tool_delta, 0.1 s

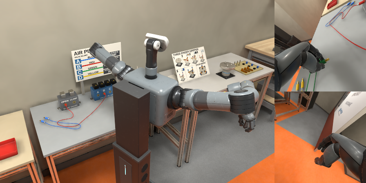R 605 821 968, 4 100 3, 45 1 -89, 30, tips 17 23 123, 26 70 124, 6 70 124, -13 40 66. L -148 985 1509, -2 100 3, 39 -2 92, 8, tips 16 -33 124, 24 -58 125, 6 -58 124, -14 -43 56. Base. Camera 1075, 0 52 85, 100 0 0

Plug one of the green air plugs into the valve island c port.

R500500500500500500501t500499500i500500500m500500500r500500500 L520525503498500529492t504473489i499514495m500512494r500500500
